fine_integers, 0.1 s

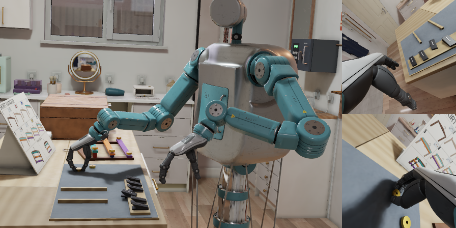R 561 -235 22, 0 0 -100, 90 -43 0, 17, tips 15 31 124, 23 63 125, 6 64 125. L 380 291 125, 0 0 -100, -100 0 0, 96, tips 15 12 123, 21 -106 124, 4 -106 125. Base. Camera 983 1526 530, -41 -90 -15, -91 41 5
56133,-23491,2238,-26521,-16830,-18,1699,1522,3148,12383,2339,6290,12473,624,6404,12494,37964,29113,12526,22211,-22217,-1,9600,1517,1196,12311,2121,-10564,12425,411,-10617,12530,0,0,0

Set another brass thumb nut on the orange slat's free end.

56094,-23526,3093,-26544,-16837,-20,199,1599,4202,12097,2285,5988,12388,613,5783,12294,37983,29122,12553,22210,-22216,-7,9600,1515,1193,12311,2122,-10561,12426,411,-10614,12531,5,10,1
